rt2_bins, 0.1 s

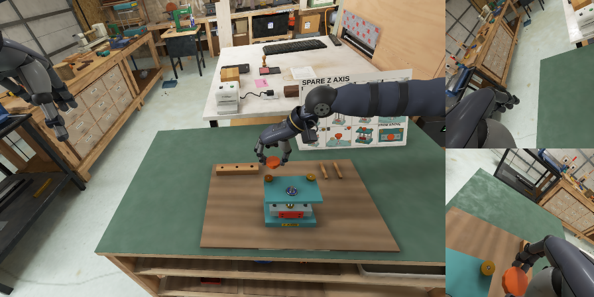R 555 -186 195, 1 0 -100, 72 70 1, 35, tips 15 19 124, 24 69 126, 6 69 125, -10 42 57, -22 41 52. L 584 222 497, 0 0 -100, -100 0 0, 96, tips 15 12 123, 21 -106 124, 4 -106 125, -13 -107 122, -28 -104 102. Base. Camera 188 97 646, 72 -26 -64, -44 -89 -13

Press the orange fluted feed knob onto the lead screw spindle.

0 111 129 131 128 128 128 201 128 128 128 128 128 128 128 128 128 128 128 128 128 128 128 128 128 128 128 128 128 0 128 128 128 128 128 128 128 128 128 128 128 128 128 128 128 128 128 128
